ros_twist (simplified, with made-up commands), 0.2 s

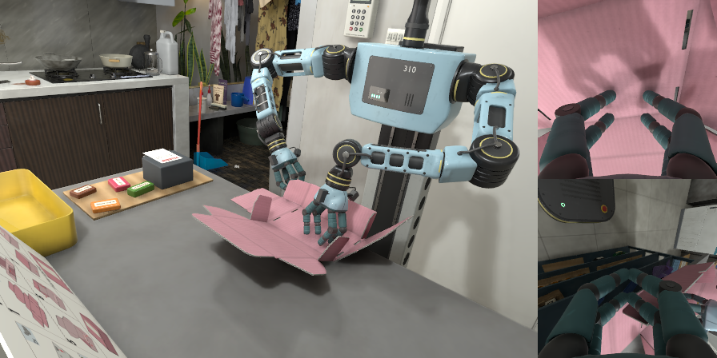R 324 -169 845, 6 63 -77, 1 77 64, 0, tips 19 -4 131, 19 8 131, -19 6 130, -19 -6 130. L 487 38 842, 24 -5 -97, 25 97 1, 34, tips 18 28 130, 19 -22 129, -19 -27 131, -19 27 131. Base. Camera 1186 432 1334, -70 -58 -40, -66 75 8

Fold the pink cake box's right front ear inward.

right_twist: {linear: {x: 0.139, y: 0.042, z: 0.004}, angular: {x: 0.05, y: 0.07, z: 0.00}}
right_gripper: {position: 0.000}
right_thumb: {thumb_x: 0.000, thumb_y: -0.011, thumb_z: 0.005}
right_index: {index_x: 0.000, index_y: 0.017, index_z: 0.005}
right_middle: {middle_x: 0.000, middle_y: 0.016, middle_z: 0.007}
right_ring: {ring_x: 0.000, ring_y: -0.017, ring_z: 0.007}
left_twist: {linear: {x: 0.000, y: 0.000, z: 0.000}, angular: {x: 0.00, y: 0.00, z: 0.00}}
left_gripper: {position: 0.038}
left_thumb: {thumb_x: 0.000, thumb_y: 0.000, thumb_z: 0.000}
left_index: {index_x: 0.000, index_y: 0.000, index_z: 0.000}
left_middle: {middle_x: 0.000, middle_y: 0.000, middle_z: 0.000}
left_ring: {ring_x: 0.000, ring_y: 0.000, ring_z: 0.000}
cmd_vel: {linear: {x: 0.000, y: 0.000}, angular: {z: 0.00}}
